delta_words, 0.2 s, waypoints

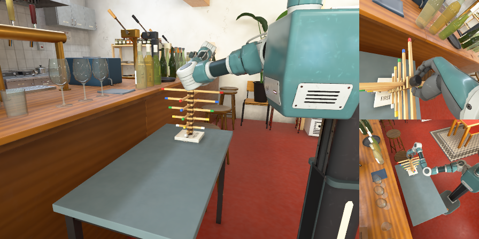R 71 159 1287, 1 100 1, -65 0 76, 35, tips 15 22 124, 24 72 125, 6 72 125, -10 40 66, -21 39 59. Base. Camera 1215, 0 28 96, 100 -1 0

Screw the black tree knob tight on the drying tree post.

R up 1 tipnear 1 ccw 22 close 8t500504500i500495500m500495500r500500500l500500500 B500500500
